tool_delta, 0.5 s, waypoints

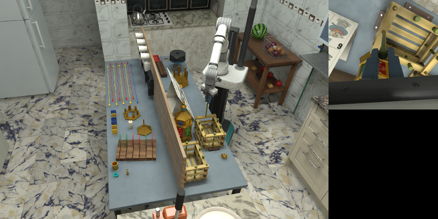R 311 1100 1416, 1 100 2, 66 1 -75, 13. Base. Camera 1369, 0 64 77, 100 0 0

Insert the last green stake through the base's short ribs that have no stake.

R500500513501501500494 B500500500
